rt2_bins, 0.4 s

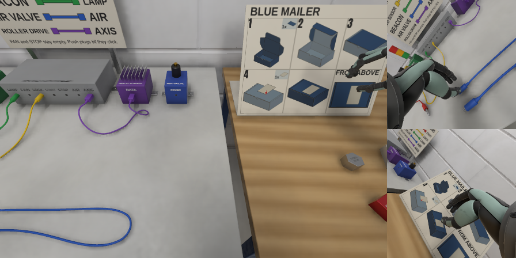R 539 -350 187, 43 21 -88, 79 38 48, 21, tips 13 23 104, 18 57 106, 4 56 105. L 328 479 43, 0 0 -100, -100 -1 0, 18, tips 13 -25 104, 18 -55 105, 4 -56 105. Base. Head 0 34. Camera 209 0 408, 66 0 -75, 0 -100 0

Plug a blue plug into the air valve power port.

0 128 128 128 128 128 128 186 128 128 128 128 128 128 128 128 128 128 128 107 128 128 128 191 127 133 129 128 126 129 128 127 128 128 128 128 128 128
